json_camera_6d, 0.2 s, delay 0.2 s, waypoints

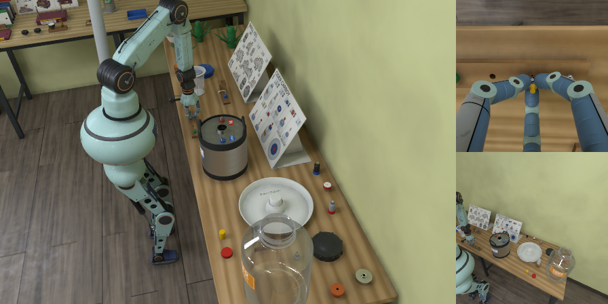R -190 -188 2325, 5 75 66, 31 -64 70, 6, tips 0 -10 146, 10 6 146, -9 5 146. Base. Camera 1460, -6 -74 -67
{"arm": {"position": [-0.190, -0.188, 2.325], "rotation": [-0.948, -0.173, 0.267, 0.314, -0.642, 0.699], "gripper": 0.006, "thumb": [0.000, -0.010, 0.146], "index": [0.010, 0.006, 0.146], "middle": [-0.009, 0.005, 0.146]}, "base": [0.000, 0.000, 0.000]}

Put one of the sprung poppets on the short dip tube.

{"arm": {"position": [-0.182, -0.207, 2.286], "rotation": [-0.948, -0.173, 0.268, 0.314, -0.643, 0.698], "gripper": 0.000, "thumb": [0.000, -0.007, 0.144], "index": [0.006, 0.003, 0.143], "middle": [-0.004, 0.002, 0.143]}, "base": [0.000, 0.000, 0.000]}
